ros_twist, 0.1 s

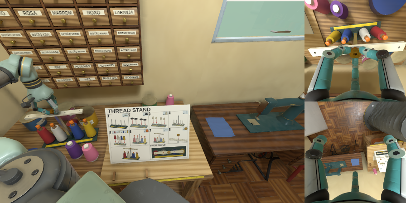R 336 -336 1405, 0 0 -100, 0 100 0, 142, tips 0 -82 147, 71 41 147, -71 41 147. L 186 725 1088, 0 -1 -100, -93 36 0, 23, tips 0 19 146, 17 -11 146, -17 -9 146. Base. Camera 93 50 1537, 63 43 -65, 57 -82 0

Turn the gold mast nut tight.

right_twist: {linear: {x: 0.000, y: 0.000, z: 0.000}, angular: {x: 0.00, y: 0.00, z: 0.00}}
right_gripper: {position: 0.142}
right_thumb: {thumb_x: 0.000, thumb_y: 0.000, thumb_z: 0.000}
right_index: {index_x: 0.000, index_y: 0.000, index_z: 0.000}
right_middle: {middle_x: 0.000, middle_y: 0.000, middle_z: 0.000}
left_twist: {linear: {x: 0.000, y: 0.000, z: 0.000}, angular: {x: -0.05, y: -0.05, z: -1.92}}
left_gripper: {position: 0.008}
left_thumb: {thumb_x: 0.000, thumb_y: 0.000, thumb_z: -0.010}
left_index: {index_x: 0.000, index_y: 0.000, index_z: 0.000}
left_middle: {middle_x: 0.000, middle_y: 0.000, middle_z: 0.000}
cmd_vel: {linear: {x: 0.000, y: 0.000}, angular: {z: 0.00}}
